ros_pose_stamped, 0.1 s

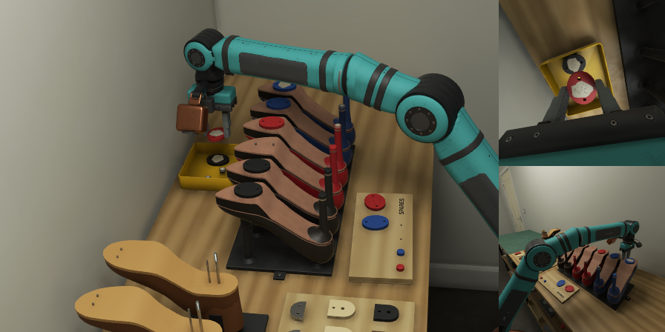R 963 -161 109, -1 0 -100, -100 -2 1, 46. Base. Camera 216 1468 1174, 32 -77 -55, -94 -33 -8
pose: {position: {x: 0.9626, y: -0.1605, z: 0.1092}, orientation: {x: 0.714, y: -0.700, z: -0.003, w: 0.001}}
gripper: {position: 0.0460}
base: {forward: 0.0000, left: 0.0000, turn_left: 0.000}

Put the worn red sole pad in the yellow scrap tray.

pose: {position: {x: 0.9753, y: -0.1715, z: 0.0445}, orientation: {x: 0.747, y: -0.665, z: -0.001, w: -0.002}}
gripper: {position: 0.0361}
base: {forward: -0.0002, left: 0.0001, turn_left: 0.000}
